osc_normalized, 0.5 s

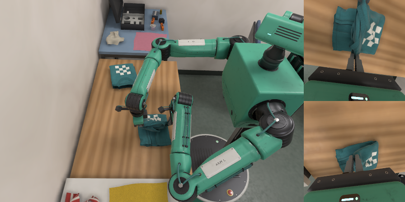R 575 40 96, -12 -10 -99, 6 -99 9, 7. L 415 27 96, 17 -9 -98, 5 -99 10, 4. Base. Camera 570 647 999, -5 -65 -76, -100 2 5

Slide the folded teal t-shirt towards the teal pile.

[0.032, -0.372, 0.331, 0.072, -0.053, 0.001, 0.87, 0.022, -0.362, 0.323, 0.077, 0.011, 0.000, 1.00, 0.000, 0.000, 0.000]
